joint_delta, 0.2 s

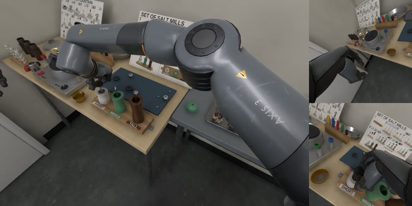R joints 110 1 -96 47 -99 69 -75, 595 231 986, 10 23 -97, 90 -44 -2, 18, tips 17 22 108, 26 69 110, 6 44 66, -13 41 59. L joints 86 131 -81 118 -92 63 -141, 441 453 1105, 1 2 -100, -88 -47 -2, 10, tips 16 -28 123, 25 -65 125, 6 -43 74, -13 -40 67. Torso joints 640. Base. Head 0 49. Camera 129 0 1393, 66 0 -75, 0 -100 0

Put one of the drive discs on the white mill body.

R500502500505500500503485t501502499i500495498m500500500r500501500 L500500500500500500500501t500500500i500500500m500500500r500500500
